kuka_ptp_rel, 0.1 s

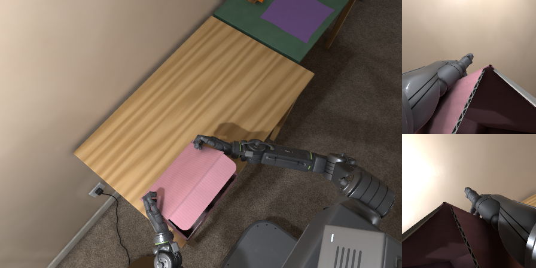R joints 2 33 -22 108 -29 10 139, 510 -103 184, 30 95 1, 92 -29 27, 0, tips 54 80 67, 19 68 88, 4 71 93, -11 66 89, -28 57 77. L joints 5 31 -26 107 -33 8 141, 514 75 183, 27 -96 0, -93 -26 -27, 0, tips 54 -80 67, 20 -68 88, 4 -71 94, -11 -66 89, -27 -58 77. Torso joints 707. Base. Camera 275 125 1116, 27 -29 -92, -78 -62 -4

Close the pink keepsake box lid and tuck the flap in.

R: PTP_REL {A1 0.06, A2 0.09, A3 -0.06, A4 0.08, A5 0.17, A6 -0.10, A7 -0.08}
R: GRIP(0.6)
L: PTP_REL {A1 0.05, A2 0.07, A3 -0.05, A4 0.07, A5 0.02, A6 -0.09, A7 0.06}
